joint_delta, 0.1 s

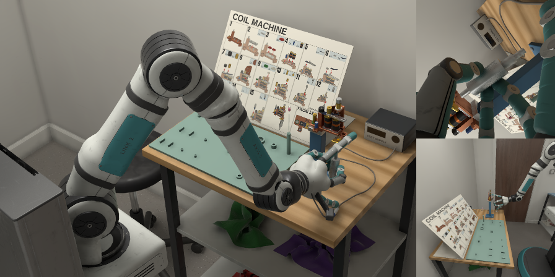R joints 32 28 130 -43 -55 -74, 629 -193 114, 95 6 -30, -6 100 1, 16, tips 0 -18 147, 92 -30 144, 9 13 146, -7 13 147, -93 -31 144. Torso joints 599. Base. Camera -444 -944 1162, 54 60 -59, 71 -70 -6

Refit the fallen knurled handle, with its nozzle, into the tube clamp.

R523583437432365503485t500518489i500500500m492487492r509485490l500500500 B500500500
